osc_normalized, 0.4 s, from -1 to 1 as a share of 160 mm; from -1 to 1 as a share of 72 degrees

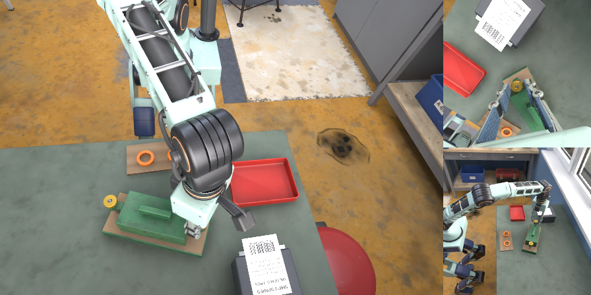R 622 44 113, 0 0 -100, 83 -56 0, 38. Base. Camera 798 15 660, -53 15 -84, 13 99 9

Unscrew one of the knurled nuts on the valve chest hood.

[-0.002, 0.009, -0.003, 0.000, 0.000, -0.666, 0.45, 0.000, 0.000, 0.000]
